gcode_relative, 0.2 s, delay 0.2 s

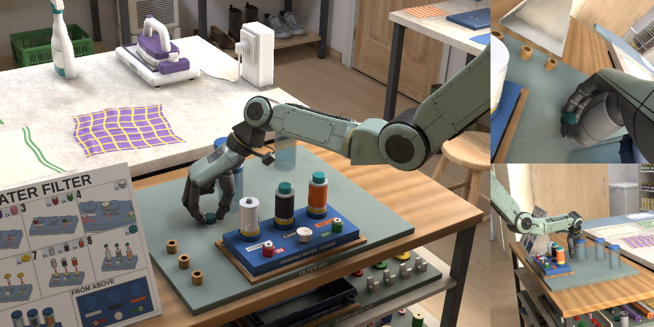R 631 353 39, 0 0 -100, 31 95 0, 21, tips 20 37 149, 30 78 150, 8 77 150, -13 49 76. Base. Camera -564 955 927, 75 -44 -49, -50 -87 0

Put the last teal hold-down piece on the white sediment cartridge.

G91 G1 X0.1 Y-1.0 Z6.3 A0.0 B0.0 C0.0 S6.0
M100 (index) 0.0 -1.0 0.0
M100 (middle) -0.9 -0.6 0.3
M100 (ring) 0.0 1.0 -2.8
